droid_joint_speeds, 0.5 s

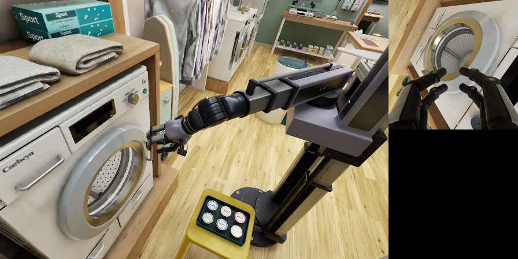R joints -55 72 79 -33 -58 28, 581 556 1043, 68 16 -71, 54 54 64, 23, tips 18 -20 146, 18 20 147, -18 20 147, -18 -20 147. Torso joints 888. Camera 318 961 1529, 23 -73 -65, -92 -39 11

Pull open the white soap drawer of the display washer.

[-0.26, 0.121, 0.121, -0.53, -0.15, 0.94, 0.81, 0.000, 0.000, 0.000, 0.000, 0.000, 0.000, 0.000, 0.000, 0.000, 0.000, 0.000, 0.000, 0.000]
